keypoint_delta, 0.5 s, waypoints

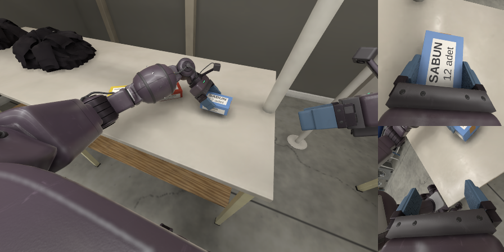R 271 225 223, -69 63 35, 69 43 58, 94. L 106 383 486, 71 63 -30, -39 1 -92, 79. Camera 1296, 0 75 66, 100 0 0

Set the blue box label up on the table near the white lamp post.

R500500500 L507519495495499488505499516
